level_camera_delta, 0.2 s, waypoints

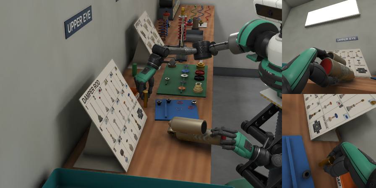R 18 712 1606, 0 100 0, -77 0 -64, 10, tips 15 29 124, 16 62 125, 7 45 62, -10 42 56, -22 42 51. L 277 714 1234, -87 16 46, 35 86 37, 49, tips 17 -10 125, 23 -75 126, 5 -73 125, -10 -43 56, -22 -42 51. Base. Camera 767, 0 40 92, 100 0 0

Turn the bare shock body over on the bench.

R501496500499501500490t502518494i502483494m500500500r500500500l501500501 L501497500442510534485t500455487i498523494m501515495r500500500l501501501 B500500500
